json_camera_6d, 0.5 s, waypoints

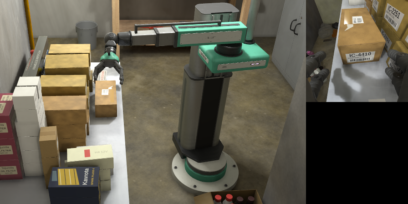R -217 -108 1863, 0 88 -48, -100 -2 -4, 107, tips 18 -62 147, 18 61 147, -18 62 147, -18 -62 147. Camera 1962, 4 -83 -56
{"arm": {"position": [-0.217, -0.108, 1.863], "rotation": [0.046, -0.483, -0.875, -0.999, -0.023, -0.040], "gripper": 0.107, "thumb": [0.018, -0.062, 0.147], "index": [0.018, 0.061, 0.147], "middle": [-0.018, 0.062, 0.147], "ring": [-0.018, -0.062, 0.147]}}

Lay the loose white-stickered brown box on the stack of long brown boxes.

{"arm": {"position": [-0.218, -0.101, 1.868], "rotation": [0.046, -0.495, -0.868, -0.999, -0.022, -0.040], "gripper": 0.107, "thumb": [0.019, -0.063, 0.147], "index": [0.018, 0.062, 0.147], "middle": [-0.018, 0.062, 0.147], "ring": [-0.018, -0.062, 0.147]}}
